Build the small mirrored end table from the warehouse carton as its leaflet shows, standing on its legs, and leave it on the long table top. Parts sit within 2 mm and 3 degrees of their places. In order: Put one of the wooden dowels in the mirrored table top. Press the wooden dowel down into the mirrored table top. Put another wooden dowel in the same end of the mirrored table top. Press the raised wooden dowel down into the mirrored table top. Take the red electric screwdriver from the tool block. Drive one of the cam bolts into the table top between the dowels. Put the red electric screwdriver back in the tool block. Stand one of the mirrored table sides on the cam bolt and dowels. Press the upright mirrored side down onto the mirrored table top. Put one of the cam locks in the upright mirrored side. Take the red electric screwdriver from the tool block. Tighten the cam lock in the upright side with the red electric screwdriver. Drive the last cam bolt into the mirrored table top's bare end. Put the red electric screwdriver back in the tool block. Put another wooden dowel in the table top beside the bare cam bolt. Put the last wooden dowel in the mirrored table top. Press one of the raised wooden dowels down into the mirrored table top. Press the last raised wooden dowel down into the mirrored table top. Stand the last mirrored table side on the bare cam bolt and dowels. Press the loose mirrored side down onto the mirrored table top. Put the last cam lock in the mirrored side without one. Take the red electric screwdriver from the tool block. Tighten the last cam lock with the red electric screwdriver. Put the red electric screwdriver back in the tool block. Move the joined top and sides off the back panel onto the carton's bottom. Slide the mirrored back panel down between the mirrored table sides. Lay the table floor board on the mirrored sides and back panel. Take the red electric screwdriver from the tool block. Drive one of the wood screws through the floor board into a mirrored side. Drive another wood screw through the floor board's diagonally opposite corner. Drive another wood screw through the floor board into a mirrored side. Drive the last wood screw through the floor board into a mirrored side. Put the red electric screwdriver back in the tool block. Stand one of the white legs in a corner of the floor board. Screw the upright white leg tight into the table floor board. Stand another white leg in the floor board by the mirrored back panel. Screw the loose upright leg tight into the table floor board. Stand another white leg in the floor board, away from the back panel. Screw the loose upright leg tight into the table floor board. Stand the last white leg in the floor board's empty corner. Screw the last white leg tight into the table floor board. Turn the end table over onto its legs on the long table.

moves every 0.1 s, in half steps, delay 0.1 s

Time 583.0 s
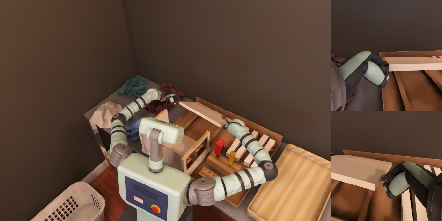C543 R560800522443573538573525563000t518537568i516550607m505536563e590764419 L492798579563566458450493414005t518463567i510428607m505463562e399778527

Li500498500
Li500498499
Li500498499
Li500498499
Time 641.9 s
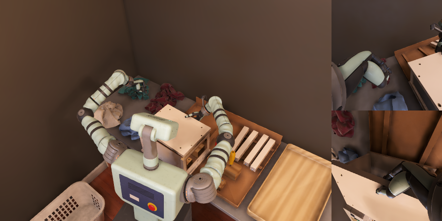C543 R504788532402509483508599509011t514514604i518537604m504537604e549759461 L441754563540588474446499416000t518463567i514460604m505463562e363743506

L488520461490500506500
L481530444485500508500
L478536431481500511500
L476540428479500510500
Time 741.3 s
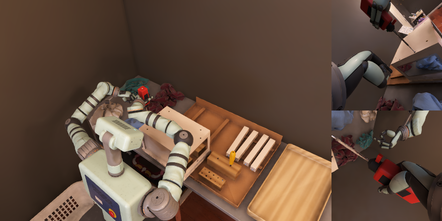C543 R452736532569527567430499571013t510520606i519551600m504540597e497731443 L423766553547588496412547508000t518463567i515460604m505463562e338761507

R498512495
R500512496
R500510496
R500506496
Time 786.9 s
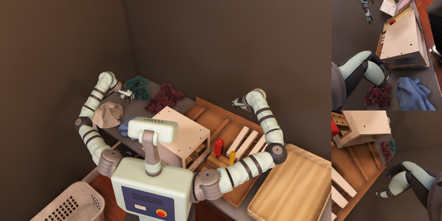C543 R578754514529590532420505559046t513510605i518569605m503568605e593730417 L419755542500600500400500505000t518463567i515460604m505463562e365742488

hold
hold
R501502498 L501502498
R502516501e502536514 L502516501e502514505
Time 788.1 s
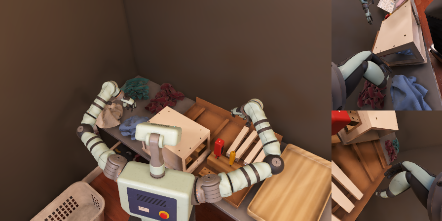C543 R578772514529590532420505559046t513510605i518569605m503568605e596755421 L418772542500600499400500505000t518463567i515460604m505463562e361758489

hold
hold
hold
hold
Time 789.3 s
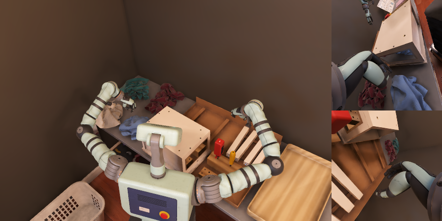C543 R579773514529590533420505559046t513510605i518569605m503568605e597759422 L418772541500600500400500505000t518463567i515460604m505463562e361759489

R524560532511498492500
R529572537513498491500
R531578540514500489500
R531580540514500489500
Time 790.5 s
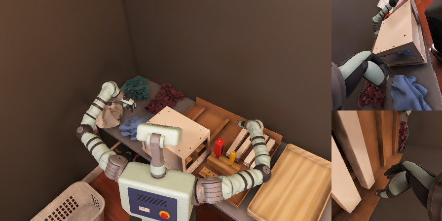C543 R597818538543573553419505559046t513510605i518569605m503568605e591787430 L419772541500600500400500505000t518463567i515460604m505463562e361759489

R503514504
R500506500
R501500498
hold
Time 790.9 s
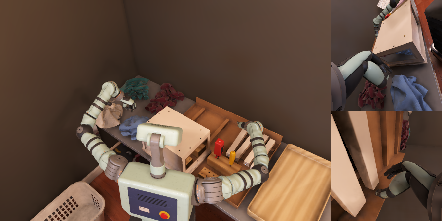C543 R597821539543573553419505559046t513510605i518569605m503568605e589790432 L418772541500600500400500505000t518463567i515460604m505463562e361759489

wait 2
R499506497
R499516497501500498500
R501524498
R501528498
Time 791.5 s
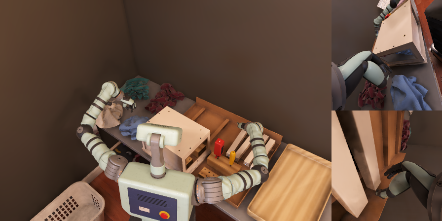C543 R598823539544573553419505559046t513510605i518569605m503568605e589791432 L418772541500600500400500505000t518463567i515460604m505463562e361759489

R499528497
R499524497
R499520497
R499514497
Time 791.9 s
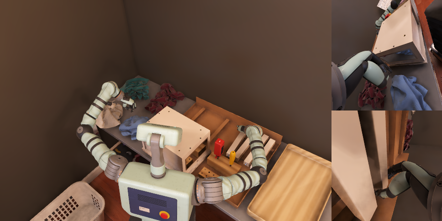C543 R598830539544573553419506559046t513510605i518569605m503568605e587794432 L418772541500600500400500505000t518463567i515460604m505463562e361759489

R499506497
hold
hold
hold
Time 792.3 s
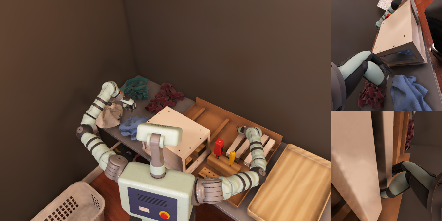C543 R598832539544573553419506559046t513510605i518569605m503568605e587795432 L418772541500600500400500505000t518463567i515460604m505463562e361759489

Rt500505500i500495500m500495500
hold
Rt500505500i500495500m500495500
Rt500504500i500495500m500495500
Rt500504500i500494500m500495500
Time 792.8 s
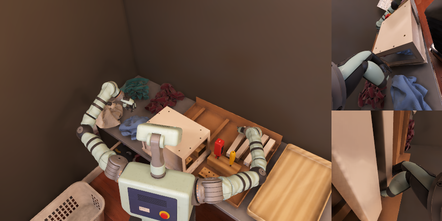C543 R598832539544573553419506559036t513515605i518564605m503563605e587795432 L418772541500600500400500505000t518463567i515460604m505463562e361759489

Rt500504500i500494500m500495500
Rt500500499i500499500m501500500
Rt500505499i500497499m500500499
Rt501510498i500494498m500498499
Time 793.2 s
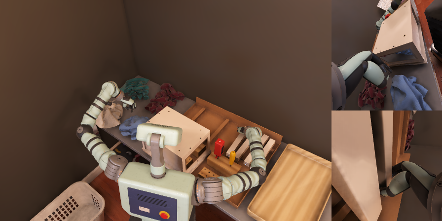C543 R598832539544573553419506559032t513516604i518560606m504560605e587795432 L418772541500600500400500505000t518463567i515460604m505463562e361759489

Rt501513498i500492498m500496499
hold
Ri499492498
Rm500496499
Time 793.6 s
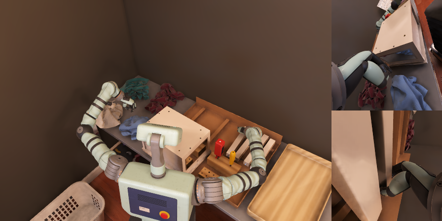C543 R598832539544573553419505559030t513517604i518560605m504560605e587795432 L418772541500600500400500505000t518463567i515460604m505463562e361759489

hold
hold
R497488496
R498480495
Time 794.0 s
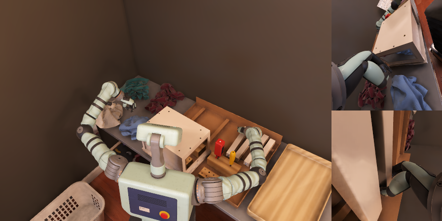C543 R598832539544573553419506559030t513517604i517560605m504560605e587795432 L418772541500600500400500505000t518463567i515460604m505463562e361759489

R496470494
R495460493
R493450488499500502500
R490440484498500504500
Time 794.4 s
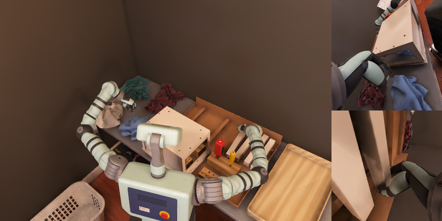C543 R597826538544573553419506559030t513517604i517560605m504559605e588793431 L419772541500600500400500505000t518463567i515460604m505463562e361759489

R486430479495500506500
R483424476489500508500e517452497
R481424471483498512500
R478426467478500518500
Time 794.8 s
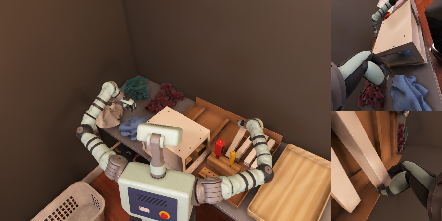C543 R594811534540578549419505559030t513517604i517560605m504559605e592785428 L419772541500600500400500505000t518463567i515460604m505463562e361759489

R475428465476502522500
R474430463475506523500t499512497
R471434459475520523500
R469438458476532526500
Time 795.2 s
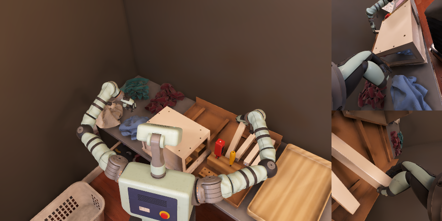C543 R587795524528591530423503564030t513517604i517559605m504560605e595771428 L419772541500600500400500505000t518463567i515460604m505463562e361759489

R467444454475536528500
R466450452476538530500
R463456448480540532500
R462460446481538533500
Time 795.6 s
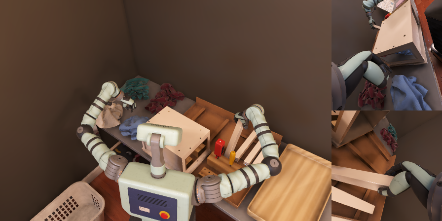C543 R580786515515598510441501581030t510517604i517559605m504560605e596764424 L418772541500600500400500505000t518463567i515460604m505463562e361759489

R464468446483536534500t504512498i500493499
R469474451487534531500
R474474458491528527500
R479470465494520521500
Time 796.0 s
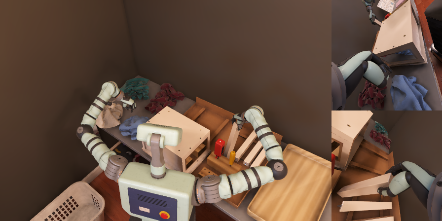C543 R572780504493600498464499593030t512517604i517560605m504560605e598757415 L418772541500600500400500505000t518463567i515460604m505463562e361759489

R487458478497514510500
R491444487500510500500
R490436488503512490500
R488434488504514482500
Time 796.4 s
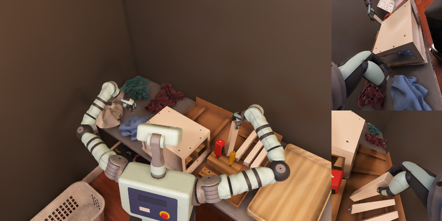C543 R569771500488599498475499597030t513518604i517560606m504560605e598752411 L419772541500600500400500505000t518463567i515460604m505463562e361759489

R490444488502512483500
R493460492502508487500
R496478496502504492500
R499490497
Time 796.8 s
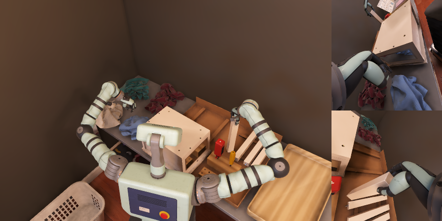C543 R568761498500600501483499599030t513518604i517560606m504560605e597747412 L418772541500600500400500505000t518463567i515460604m505463562e361759490

hold
hold
hold
R498492495 L497494496
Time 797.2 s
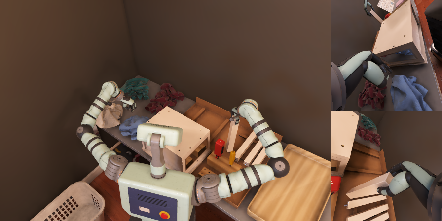C543 R568760498500600501483499599030t513518604i517560606m504560605e597747412 L419772541500600500400500505000t518463567i515460604m505463562e361759490

R498486495e499490502 L497486496e505492503
R498476495e497480501 L500476496e506482501
R498466495e495472502 L498466495503500499500e507472499
R498460495e494468504 L498460495e508466497
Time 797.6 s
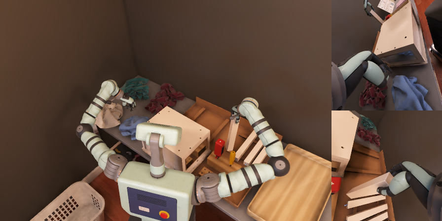C543 R568757498500600501483499599030t513518604i517560606m504560605e597744412 L418768541500600500400500505000t518463567i515460604m505463562e361756489

R499450497503502499500e494462504 L500454496e512458499
R499446497e493460505 L500450496e513456500
R499450497500500500500e493460505 L499452497e513456500
R499454497e492460503 L500454500e513456497
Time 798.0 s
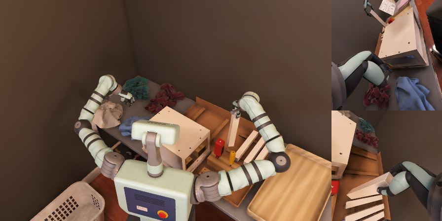C543 R568745497500600501483499599030t513518604i517560606m504560605e595733411 L418757541500600501400500505000t518463567i515460604m505463562e363745488

R499456497e493460501 L498456499e512458499
R501464498e495466502 L499464497e510468498
R499464497e494466504 L499464497e510466498
R499460497e493464501 L499462497e510462498
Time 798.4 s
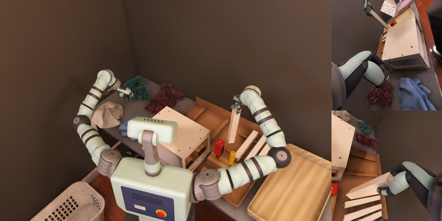C543 R568738497500600501483499599030t513518604i517560606m504560605e594727411 L418749541500600501400500505000t518463567i515460604m505463562e364738487

R499462497e494468504 L500466496e510466498
R499460497e494464504 L499460497e512464499
R499458497e493460501 L501458498e513460500
R499460497e494462504 L499462497e512460499
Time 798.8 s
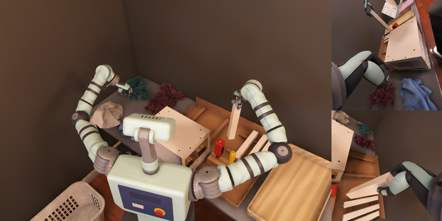C543 R568729497500600501483499599030t513518604i517560606m504560605e592716410 L418740541500600501400500505000t518463567i515460604m505463562e366727486

R500458500e494460504 L499460497e510458498
R501454498t500512498i500492498e492458503 L501456498e512456499
R499460497e494466504 L499460497e512462499
R498460499e494466504 L499460497e512462499
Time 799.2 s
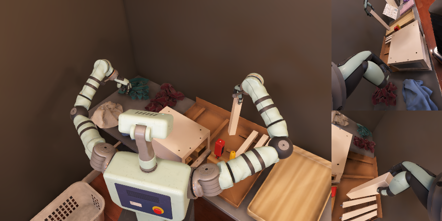C543 R568721497500600501483499599030t513517604i518560605m504560605e591709410 L418733541500600501400500505000t518463567i515460604m505463562e367720485

R498454499e494458504 L500456500e512456499
R499454497e494458504 L499456497e512456499
R499454497e494458504 L499454497e512456499
R499452497e494456504 L499454497500500500500e512454499
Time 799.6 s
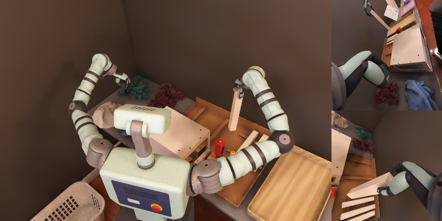C543 R568711498500600501483499599030t512517604i518559605m504560605e590698410 L418722541500600501400500505000t518463567i515460604m505463562e369708484

R501454498e494456504 L499456497e511454501
R501460498e494460504 L501460498e512458499
R498462499e496464504 L501462498e511462501
R498458499e496460504 L499458497e511460501
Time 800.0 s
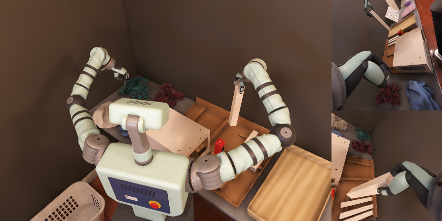C543 R568704498500600501483499599030t512517604i518559605m504560605e589691410 L419715541500600501400500505000t518463567i515460604m505463562e370701484

R499454497e496456504 L499456497500500500500e509458500
R499460497e496460503 L499462497e508460502
R499468497499500502500e498466504 L499470497e506466501
R499476497e498476504 L499478497e506476501
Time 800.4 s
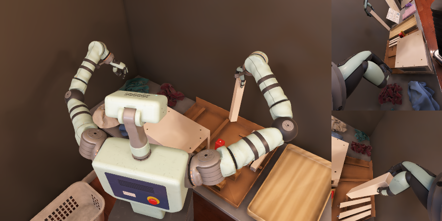C543 R568695498500600501483499599030t512517604i518559605m504560605e588682409 L418707541500600500400500505000t518463567i515460604m505463562e371692483

R499482497 L499484497
L499494497
hold
hold
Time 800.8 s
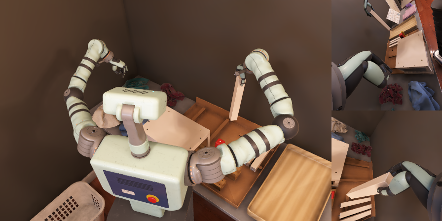C543 R568693498499600501483499599030t512517604i518559605m504560605e588679409 L419705541500600500400500505000t518463567i515460604m505463562e371689483

hold
hold
B503506500
B508518500
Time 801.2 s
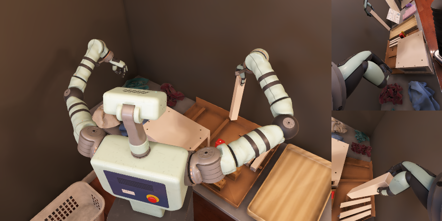C543 R568693498499600501483499599030t512517604i518559605m504560605e588679409 L419704541500600500400500505000t518463567i515460604m505463562e371689483

B514531501
L481504511498500499500 B519540501
B520543501
Rt502513497 B517539501
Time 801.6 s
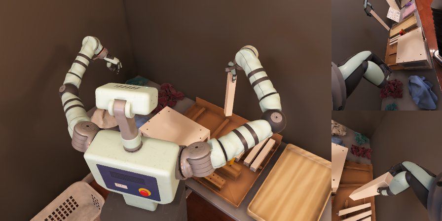C543 R556693508499600501483499599030t512517604i518559605m504560605e578679420 L407704551500600500400500505000t518463567i515460604m505463562e361689492

L503494495 B512527501
B506512500
hold
B500500500
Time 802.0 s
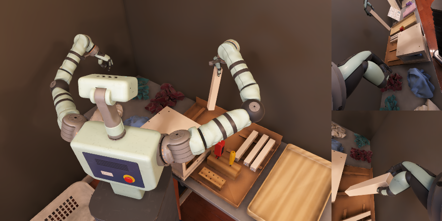C543 R546693517500600501483499599030t513518604i518560605m504560605e569679426 L397705560500600500400500504000t518463567i515460604m505463562e350688500

B500501500
B501502500
B502504501
B502505501
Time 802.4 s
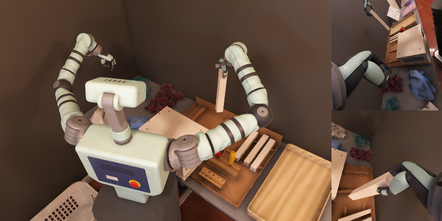C543 R549693515499600501483499599030t513518604i518560605m504560605e568679428 L399704558499600501400499505000t518463567i515460604m505463562e351688501

B503506500
B503506500
R509496487500500500500 B503506500
B503507500
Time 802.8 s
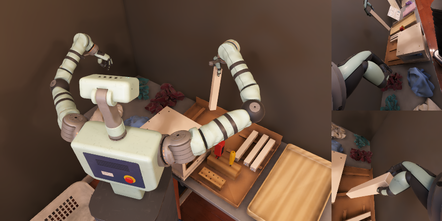C543 R544693519500600501483499599030t513518604i518560605m504560605e566679430 L394705562500600500400500504000t518463567i515460604m505463562e348688502

B503507500
B504508500
B504509500
B504509500
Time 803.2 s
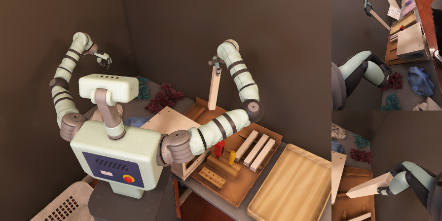C543 R543693521499600500483500599030t513518604i518560605m504560605e563679433 L393704564500600500400500504000t518463567i515460604m505463562e346688505

B504509500
B504510500
B504510501
B505509501
